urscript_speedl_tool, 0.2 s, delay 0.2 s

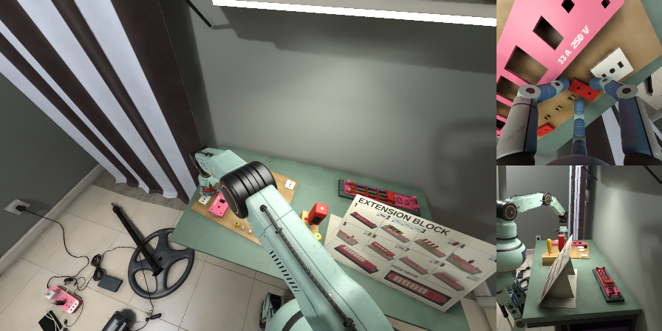R -179 774 440, 0 100 1, -98 0 20, 37, tips 0 -26 147, 23 13 146, -23 13 147. Base. Camera 803, 0 79 61, 100 0 0

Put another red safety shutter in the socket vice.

speedl(in_tool([-0.003, 0.000, 0.012, 0.00, 0.00, 0.00]), a=5)
rq_move(188)
set_thumb([0.000, 0.000, 0.000])
set_index([0.000, 0.000, 0.000])
set_middle([0.000, 0.000, 0.000])
set_base([0.000, 0.000, 0.00])
